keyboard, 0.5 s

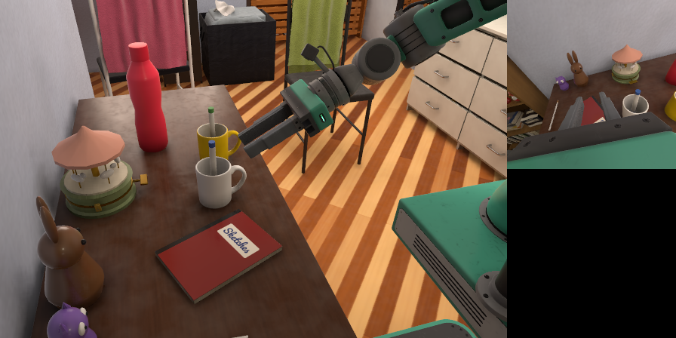R -5 377 616, -84 50 -22, -25 1 97, 36. Camera 1353, 0 58 82, 100 -1 0

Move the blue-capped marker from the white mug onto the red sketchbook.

> a27 f42 w107 i2 e11 l11
